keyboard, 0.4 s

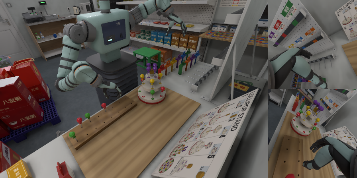R -144 432 515, 1 100 3, 99 -2 11, 40, tips 13 13 105, 18 65 105, 4 66 106. L 234 220 804, 0 100 0, -96 0 28, 81, tips 13 10 103, 18 -89 104, 3 -90 105. Base. Camera 577, -4 61 79, 100 7 0

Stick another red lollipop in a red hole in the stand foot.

R> a52 f23 s9 k2 q4 x1
